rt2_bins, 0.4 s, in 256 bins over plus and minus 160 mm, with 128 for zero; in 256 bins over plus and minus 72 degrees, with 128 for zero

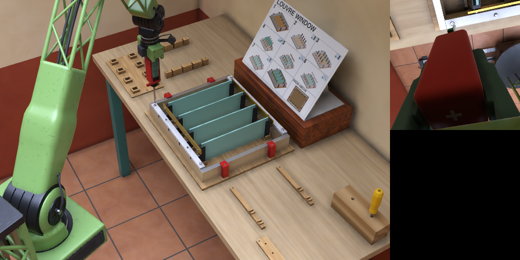R 761 240 227, -1 0 -100, -29 -96 1, 42. Base. Camera -377 -957 1493, 55 48 -69, 65 -76 -1

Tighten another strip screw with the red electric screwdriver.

0 99 48 133 128 128 128 187 128 128 128
